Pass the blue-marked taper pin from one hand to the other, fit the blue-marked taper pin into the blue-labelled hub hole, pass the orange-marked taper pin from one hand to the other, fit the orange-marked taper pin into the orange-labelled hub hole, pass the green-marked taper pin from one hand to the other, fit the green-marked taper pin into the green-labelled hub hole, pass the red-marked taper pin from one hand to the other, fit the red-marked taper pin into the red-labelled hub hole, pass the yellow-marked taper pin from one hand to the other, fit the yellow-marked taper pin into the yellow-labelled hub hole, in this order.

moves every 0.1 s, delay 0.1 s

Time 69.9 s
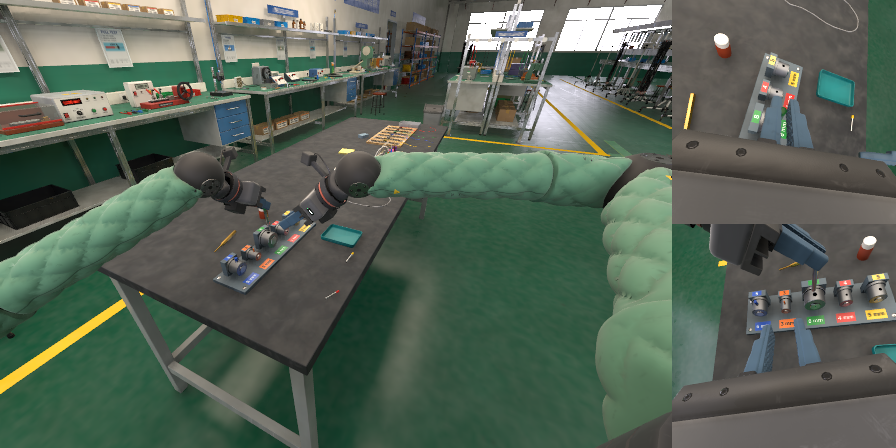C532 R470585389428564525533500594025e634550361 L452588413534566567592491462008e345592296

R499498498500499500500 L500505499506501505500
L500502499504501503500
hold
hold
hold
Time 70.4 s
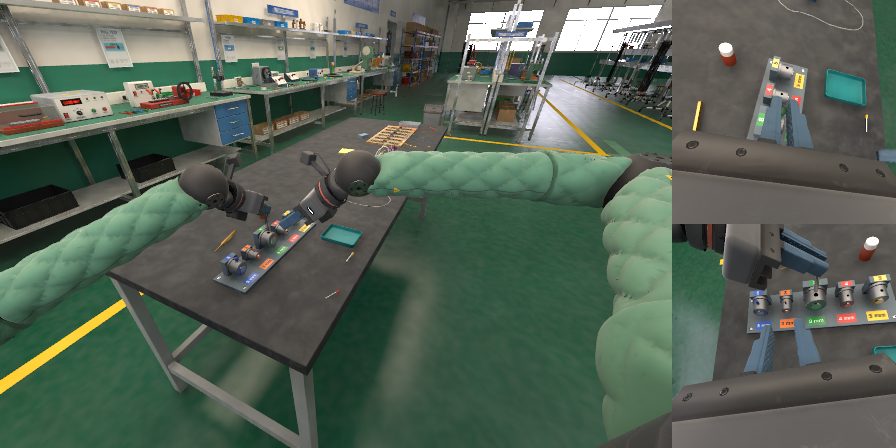C532 R470585389427564524532500595025e634550361 L452590413531562572592500460008e345593295

L499501499
L499503499
L500505499
L500505499
L500506499
L499505499
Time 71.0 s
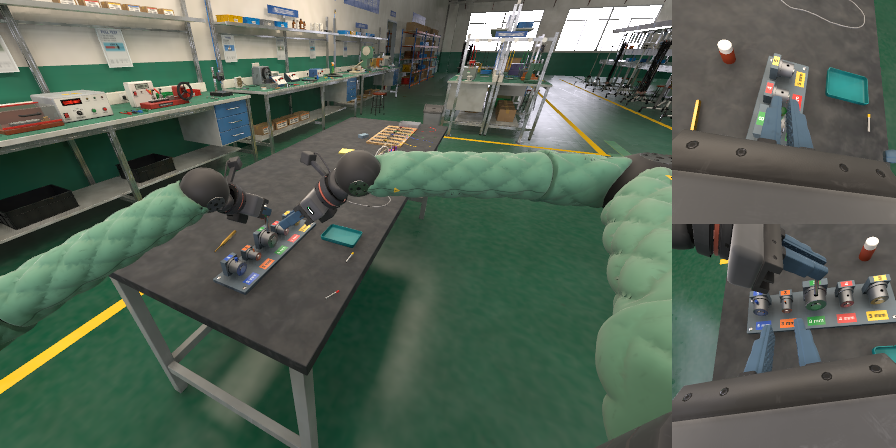C532 R470585389427564524532500595025e634550361 L452593413531562572592500460008e345595294

L499504499
L500502499
hold
hold
hold
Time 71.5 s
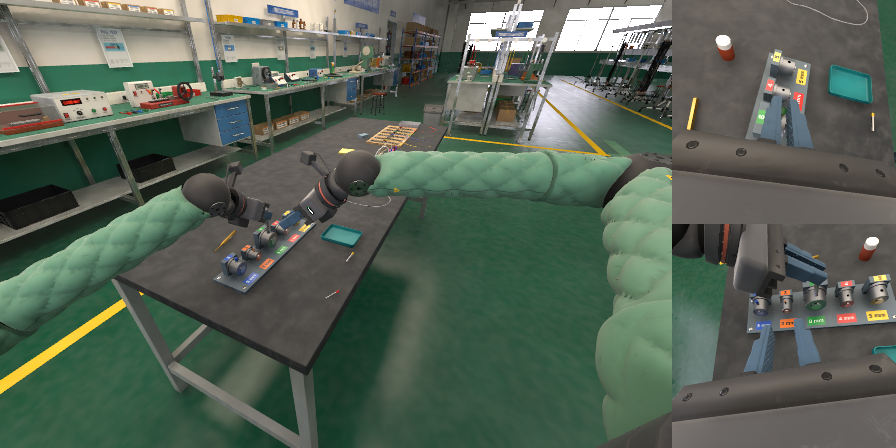C532 R470585389427564524532500595025e634550361 L452595414531562572592500460008e345596294

L499501498
L499505498
L499510499
L500514499e502507499
L500514499
L499512499
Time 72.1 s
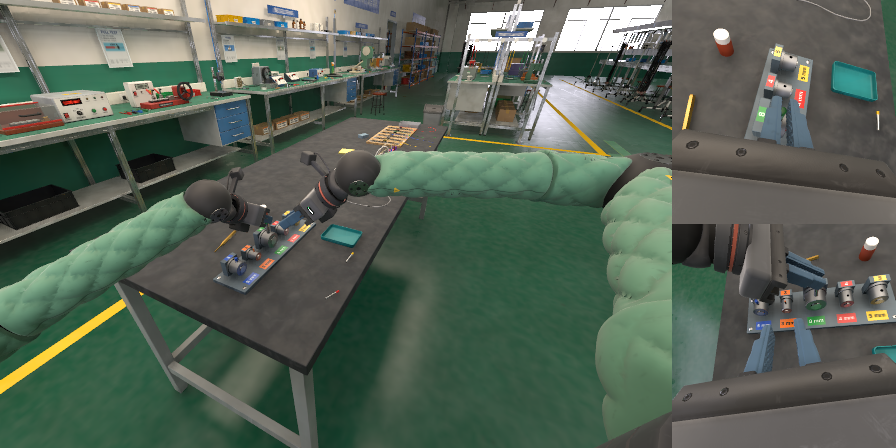C532 R470585389427564524532500595025e634550362 L452599414531562572592500460008e345598293

L499508499
L499504499
L499501499
hold
R500499499
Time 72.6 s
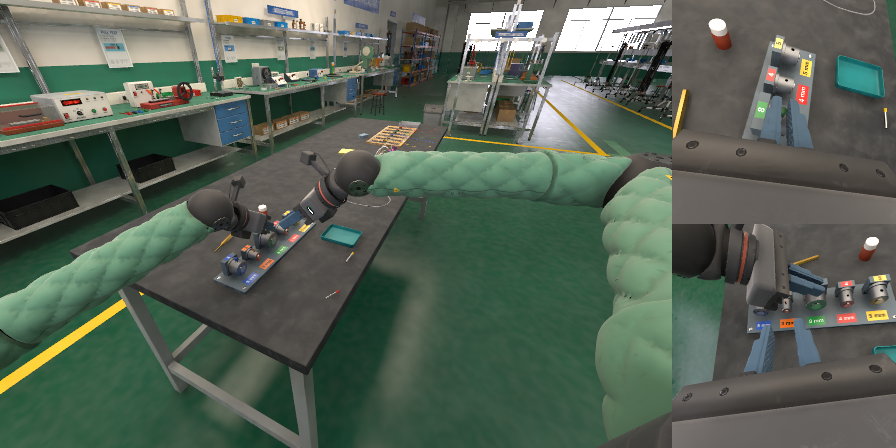C532 R469585389427564524532500595025e634550362 L452603414531562572592500460008e345600292

hold
L499500499500500500510
L499500499500500500506
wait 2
L499497499
L500490498
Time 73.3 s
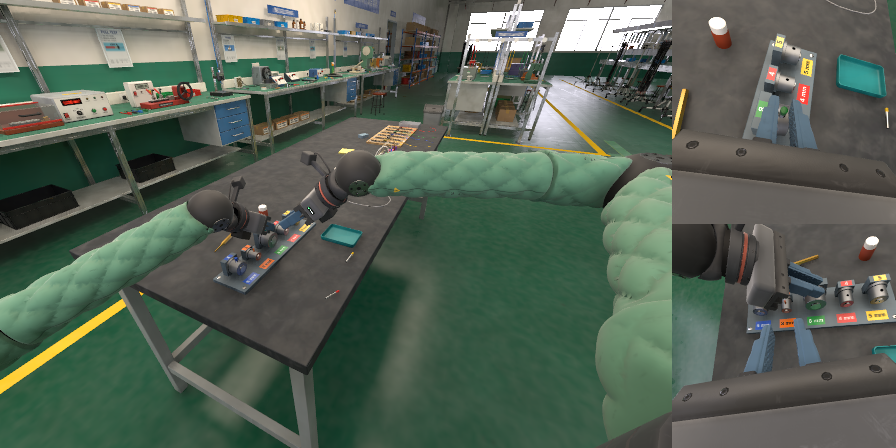C532 R470585389427564524532500595025e634550361 L452604414532562572591500460014e345601291

L501484498
L504486496
L507495494
L506504495
L503510497
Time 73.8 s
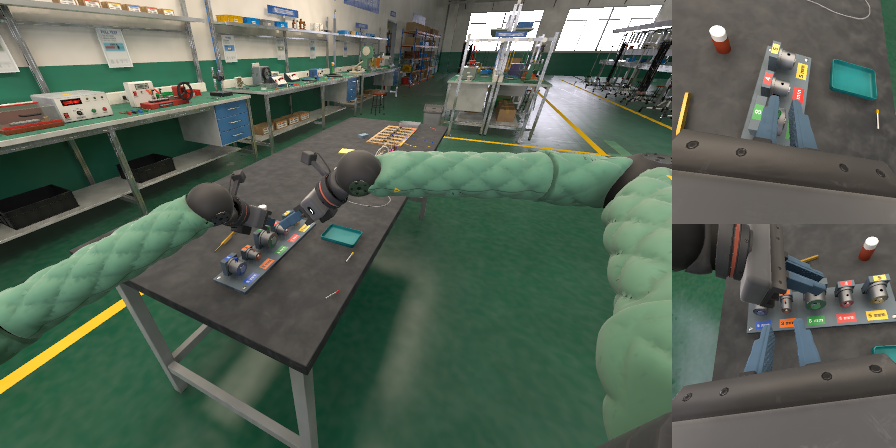C532 R470585389427564524532500595025e634550361 L454600413531562572592500460014e345599293

L500514499
L499518499
L500517499
L500514500
hold
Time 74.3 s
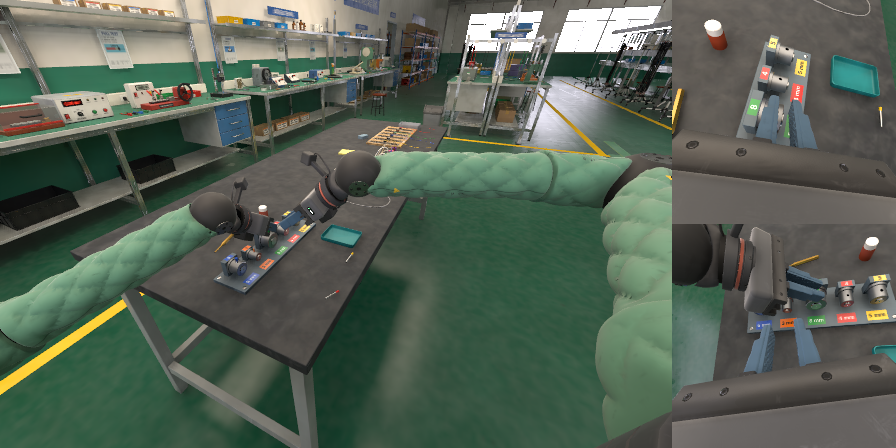C532 R470585389427564524532500595025e634550362 L454603413532561573591501460014e345602292

hold
L500505500
L499497500e502492506
L496495503
L492496503
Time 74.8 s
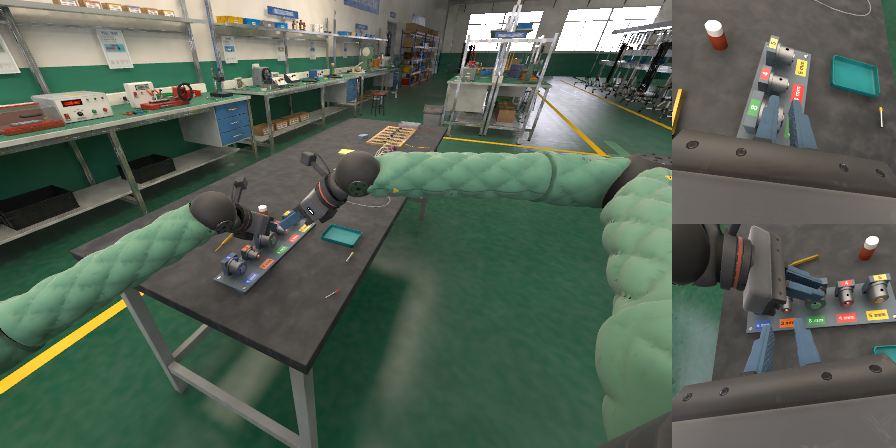C532 R470586390427564524532500595025e634550362 L454603413531561573592501460014e346601292

L493501501
L497506499
L500507498
hold
hold
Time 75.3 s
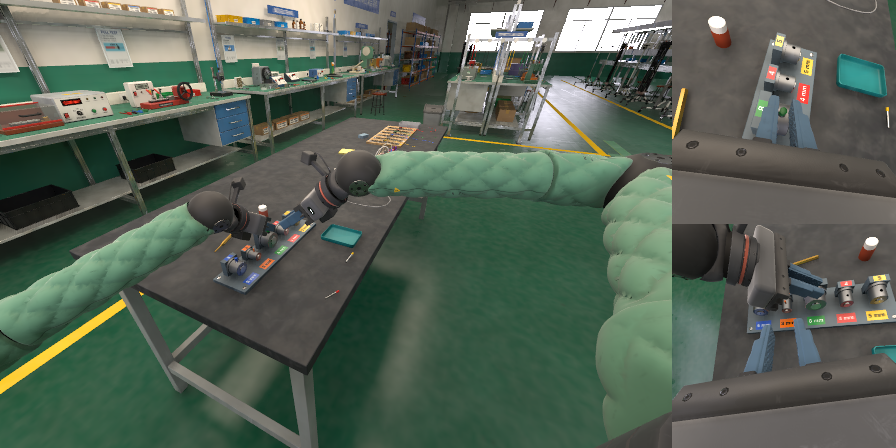C532 R470585389427564524532500595025e635550361 L452605414532562572591500460014e345601291

hold
L499498499500500500486
hold
hold
hold
hold
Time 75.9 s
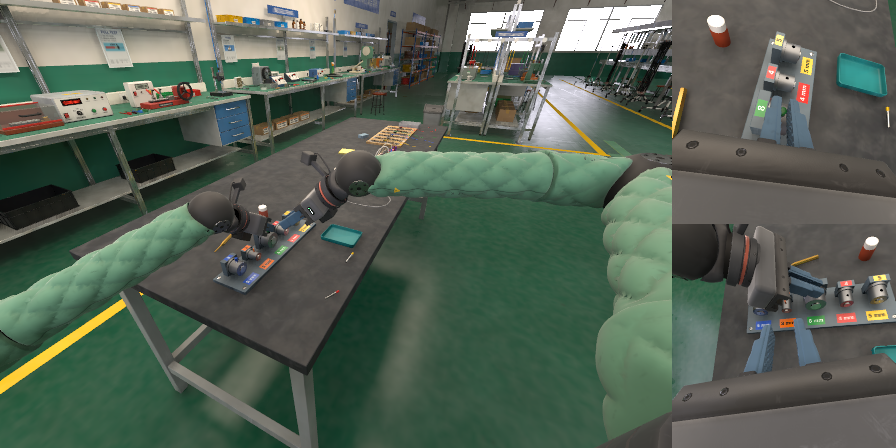C532 R470585389427564524532500595025e634550361 L452605413532562572591500459008e345601291

L499497499
L499495499
hold
hold
R499498498500500500496 L499495499501500500513
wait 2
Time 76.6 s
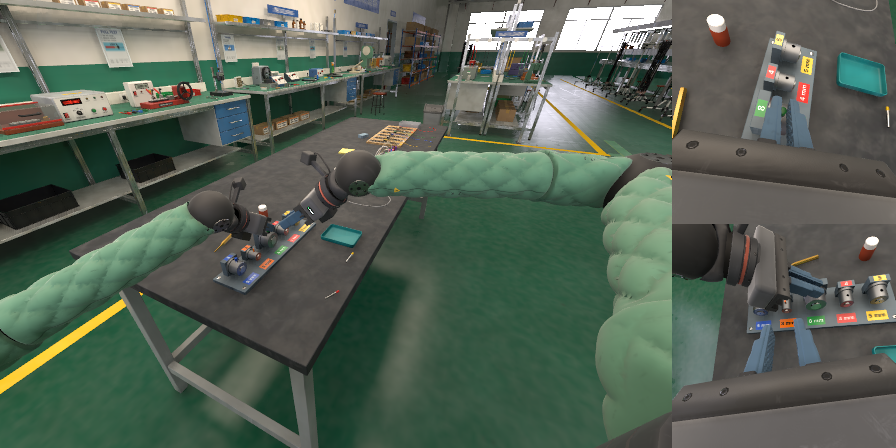C532 R470585389427564524532500595025e634550361 L452605413532563571591500459009e345601291

hold
R500499499 L500498499
R502499500499501501500 L500495499
R504499501496502502500 L500490498499501500500
R508500502492503504500 L505487493499503501500
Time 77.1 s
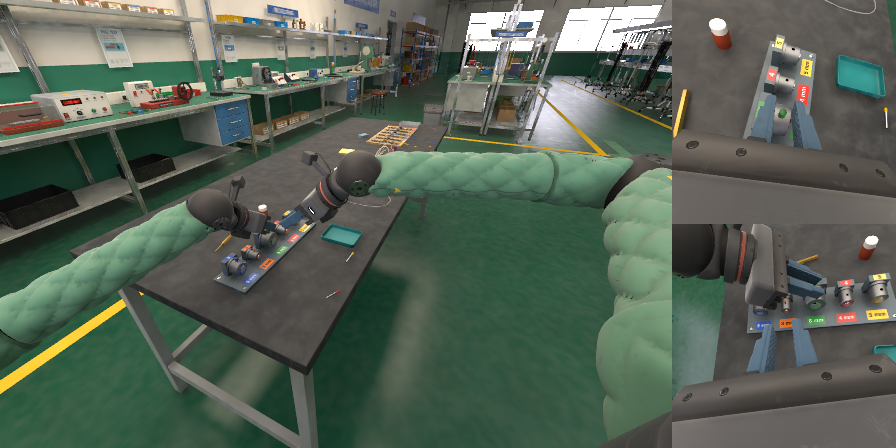C532 R470585389427564524532502595021e635550361 L452603413532562571591500459021e345600292

R512500503488504506500 L511487486498505502500
R514501505486505507500 L521495475496507503500
R515501506485506507500e513505489 L529502467495509503500e503495506
R515501505484506507500 L534507461495511504500
R515500505484506508500 L535509458495512504500
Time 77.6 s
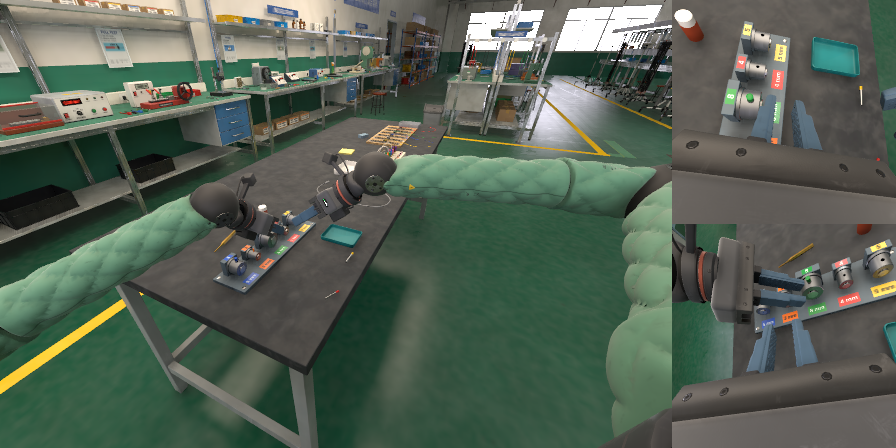C532 R477586392422560516539528588021e642553356 L462601402537568563586501449021e345596294

R515500506485505508500 L536510458495512504500
R516501507485505508500 L537511457494512504500
R515500506485506507500 L536510458494512504500e511499512
R515500506485506507500 L534510459494511504500e511499512
R515499506485506508500 L534510459494511504500e513501513
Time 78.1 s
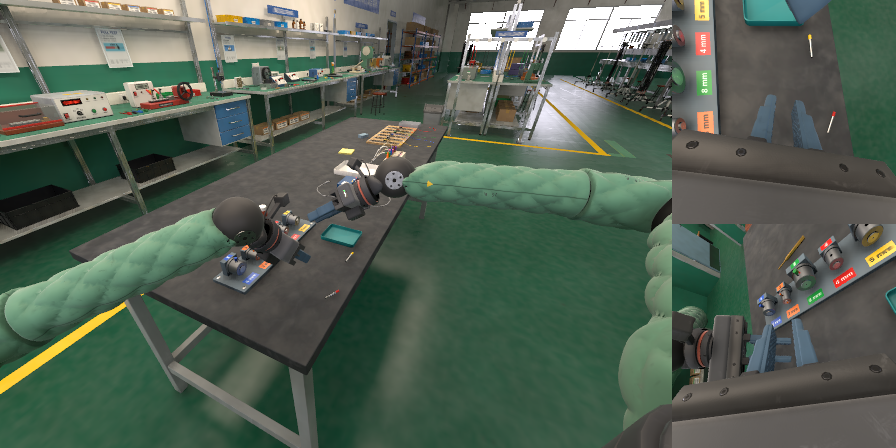C532 R485587396416553509541554574021e649556348 L479606383543576550574502433021e348596298

R515500506484505508500 L532511462495511503500e516503513
R514500505485505507500 L524513471496509503500
R513500505487505506500 L515514480497506502500
R509499504490504505500 L507512489498504501500
R505499502494502503500 L502508496
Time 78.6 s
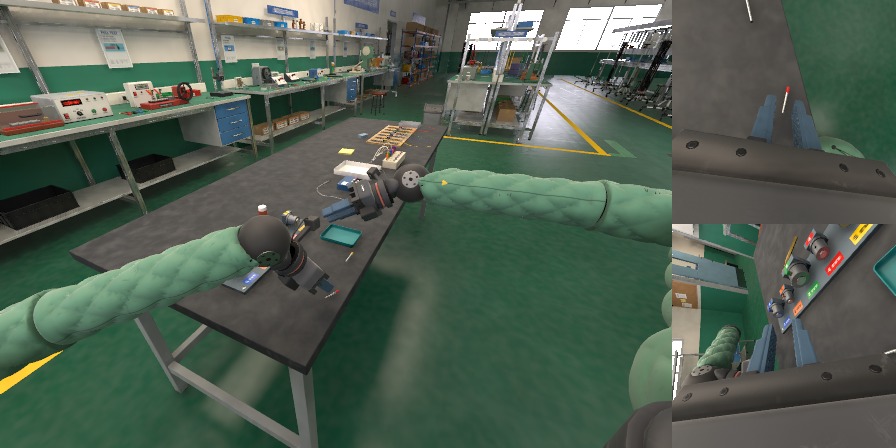C532 R493588400409542504538578550021e655560342 L493614366545582535562500421021e354597303

L500504499499501500500
hold
hold
hold
L500501499
L501504499
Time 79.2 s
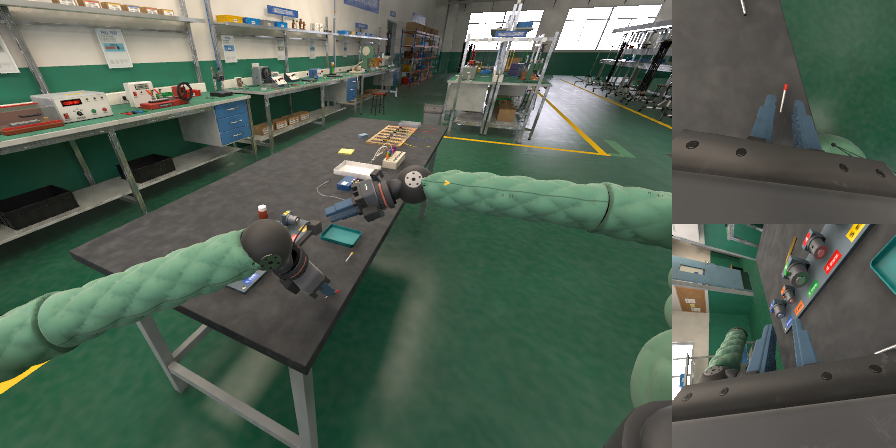C532 R494588400409541504538580547021e656560341 L494616366546582534560499420021e354598303

L502509500
L503512502
L503510502501501500500
L502506500
R500498498 L500502499
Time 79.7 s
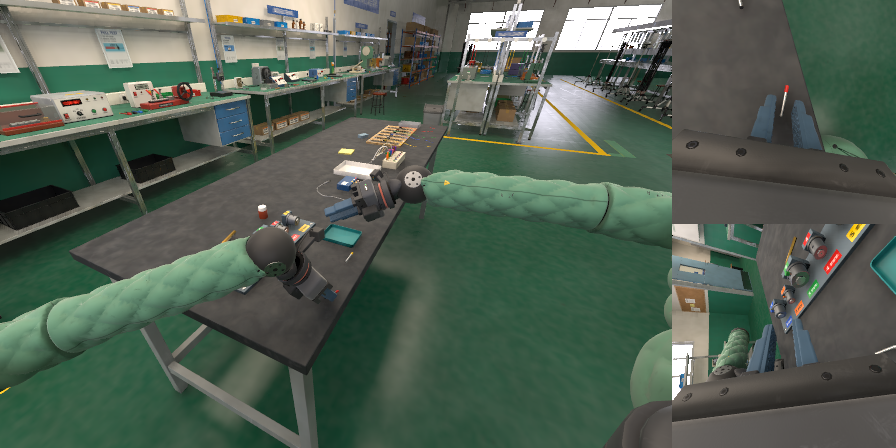C532 R494588400409541504538580547021e656560341 L495621367546582534560500420021e356601303

hold
hold
hold
L500501499500500501479
hold
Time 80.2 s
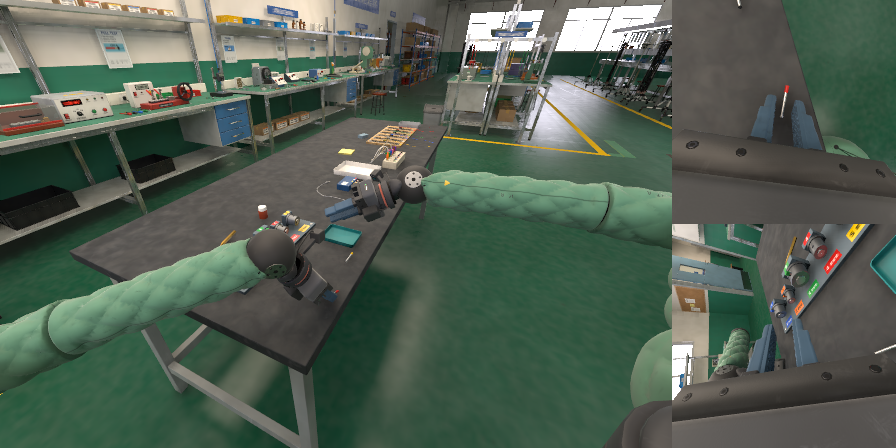C532 R494588400409541504538580547021e656560341 L495621367546582534560500420021e356601303

hold
hold
L499500500
R497499499 L499496500500499499500
R496500498 L499491500501499498500
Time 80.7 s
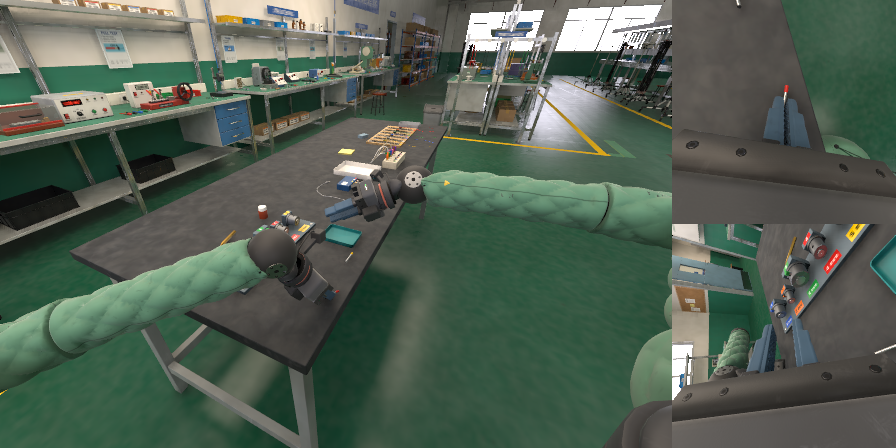C532 R494588400409541504538580547021e656560341 L495621367545582534560500420003e356601303

R492501497499500501500 L497483504503498495500
R490501497 L493477509504496491500
R488502497499501500500 L487476516506495488500
R487502497 L483477522508494485500
R486503497 L480478527508494484500
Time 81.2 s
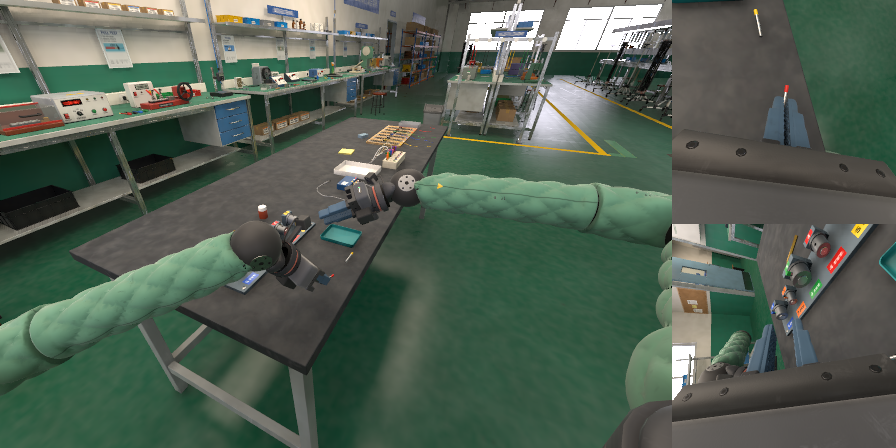C532 R490589400408540504537581545021e654561343 L493613371552575541564497423003e352603299

R488503498499500501500 L479479528508493484500
R491502498 L480479528509493484500e492519480
R494501498 L480480527509493484500
L480480526508494484500
L481481524507494485500
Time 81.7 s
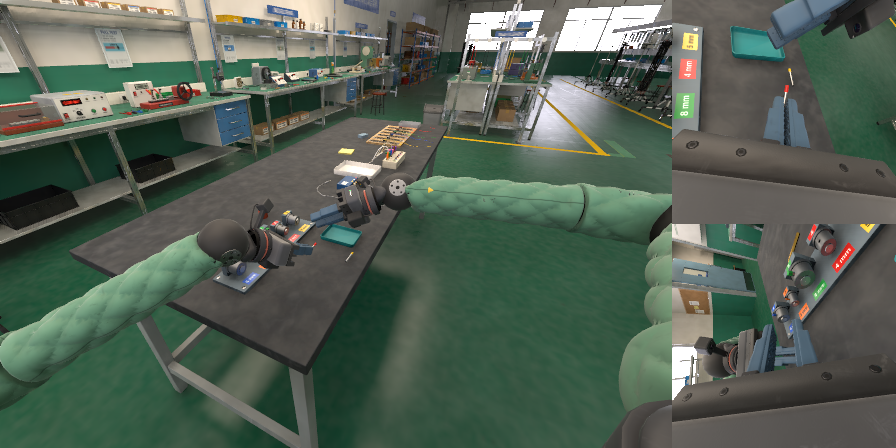C532 R485591399408539503536582544021e651562347 L481602387565548558571487431003e347612288

L485485517506495489500
L490491511504497493500
L496494505
L499497500501499499500
R499498499
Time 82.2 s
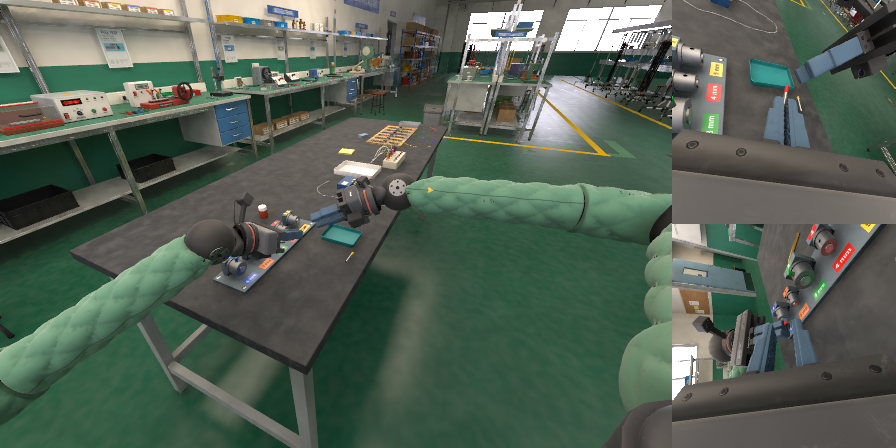C532 R485591399408539503537582544021e651562347 L476597395568534565572482433003e347619283

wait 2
R499499498
L500499499
L501499499
hold
L500498499
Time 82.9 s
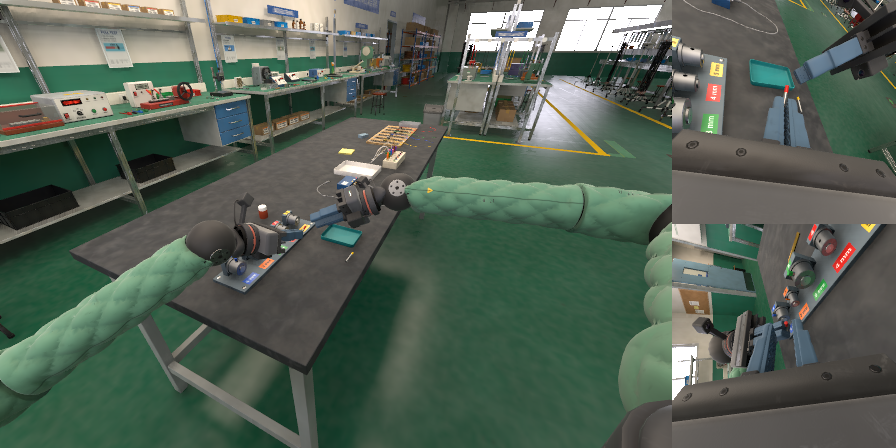C532 R485591399408539503537582544021e651562347 L476597394568534565573482434003e348619283

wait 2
R497499499
R494501499
R489504500
R486505500499501500500e487501513
R488504499e487500512
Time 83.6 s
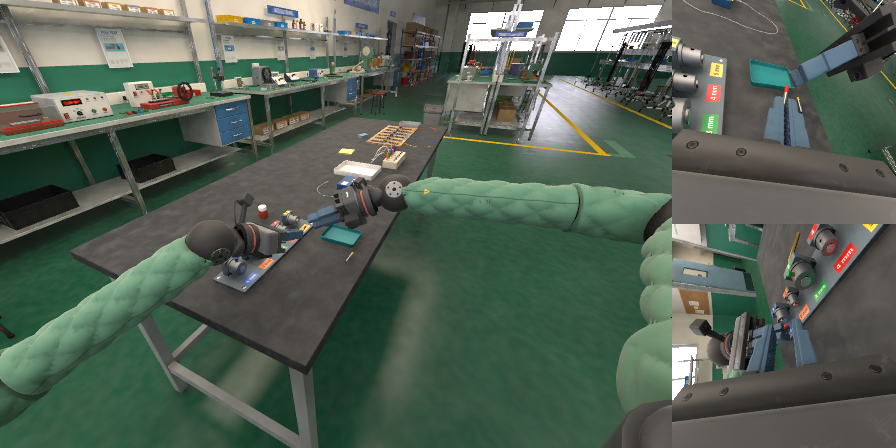C532 R483593400408539504537582544021e649562349 L476597395568534565573482434003e348619283

R492502499e490501509
R496500499
hold
R499498498
hold
hold
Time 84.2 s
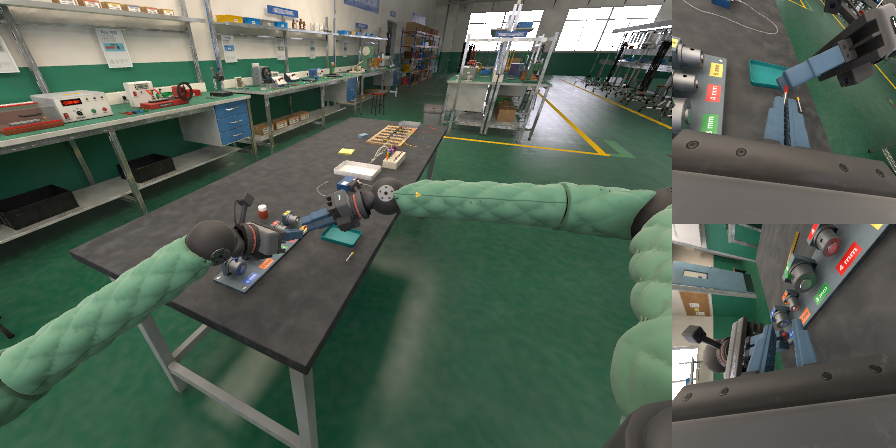C532 R479594400408539504537582543021e646561351 L476597394568534565573482434003e348619283

hold
R499498498500500500479
hold
hold
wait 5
L500499499500500500518
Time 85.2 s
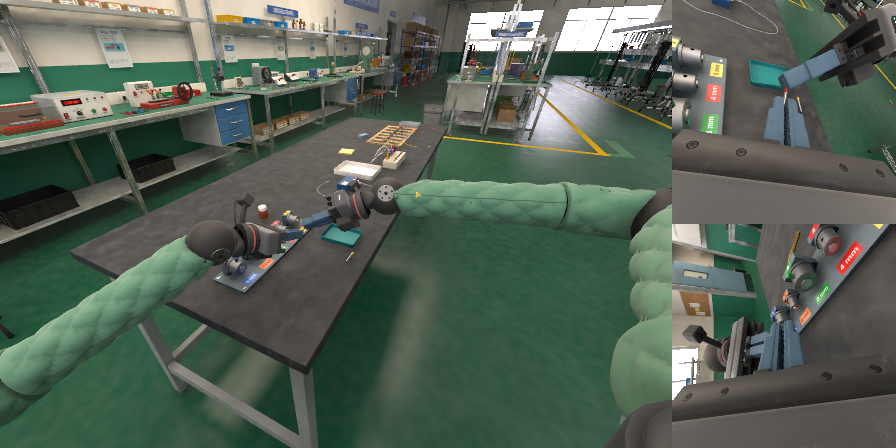C532 R479594400408539504537582543004e646561352 L476597394568534565573482434003e348619283

hold
hold
hold
L498496497
L495494495
R498499501503499499500 L491490492
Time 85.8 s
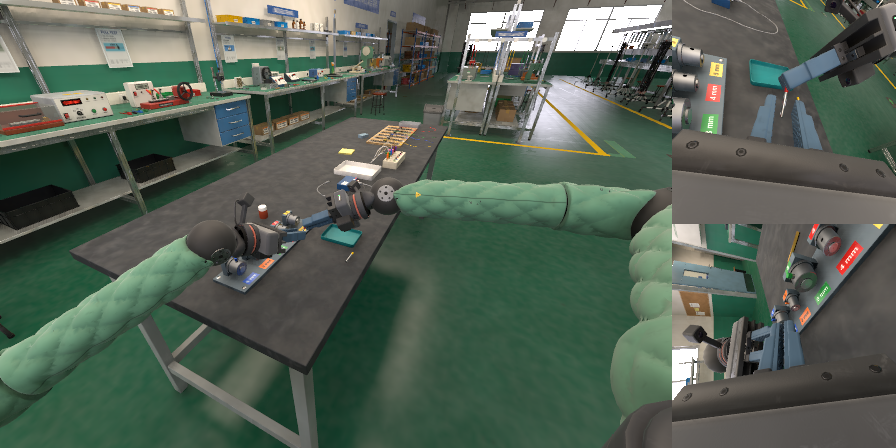C532 R479594400408539504537582543004e646561351 L476597394568534565573482434021e348619283

R494499505506499497500 L487487491499501501500
R490499510509498494500 L485485494498501504500
R486500515513497492500 L485486499496501506500
R485500518516497491500 L487489502495501508500
R484500518517497490500 L488490505495501509500
